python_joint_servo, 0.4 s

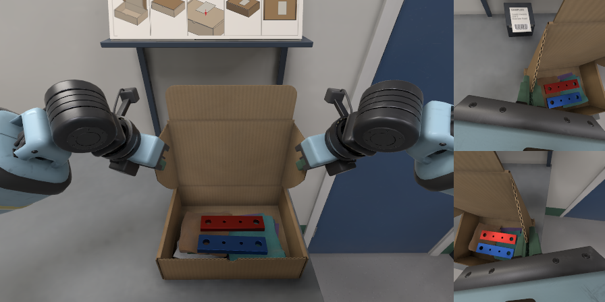R joints 108 47 -73 115 67 -79 47, 552 -167 207, 54 20 -82, 35 -94 1, 3. L joints 94 39 -57 115 59 -92 45, 550 147 209, 55 -18 -82, -33 -94 -1, 3. Torso joints 443. Base. Head 0 36. Camera 181 0 511, 81 0 -59, 0 -100 0
right.servo_j([1.878, 0.814, -1.280, 2.010, 1.164, -1.387, 0.824])
right.gripper.move(0.003)
left.servo_j([1.647, 0.673, -0.987, 2.008, 1.021, -1.609, 0.787])
left.gripper.move(0.003)
torso.move(0.443)
base.move(0.000, 0.000, 0.000)
head.move(0.000, 0.627)

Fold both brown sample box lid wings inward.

right.servo_j([1.916, 0.722, -1.321, 2.014, 1.086, -1.515, 1.098])
right.gripper.move(0.004)
left.servo_j([1.676, 0.575, -1.030, 2.005, 0.915, -1.750, 1.035])
left.gripper.move(0.005)
